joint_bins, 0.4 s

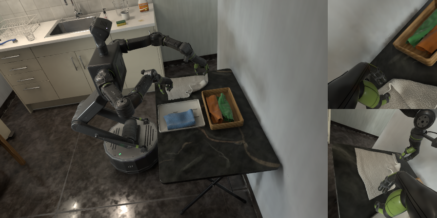R joints 92 62 -89 130 76 -58 28, 400 -143 88, 0 0 -100, 71 70 0, 27, tips 15 26 124, 24 68 126, 6 68 125, -10 40 66, -21 39 60. L joints 92 11 -90 63 64 -65 48, 655 11 90, 1 1 -100, -98 17 0, 27, tips 15 -25 124, 23 -68 125, 6 -68 125, -10 -40 66, -22 -39 60. Torso joints 256. Base. Camera 527 -1379 1029, -10 74 -66, 99 0 -15

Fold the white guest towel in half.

128 128 128 129 128 128 129 72 128 128 128 128 128 128 128 128 128 128 128 128 128 128 128 129 165 130 192 131 127 125 73 128 128 128 128 128 128 128 128 128 128 128 128 128 128 128 127 128 128 128
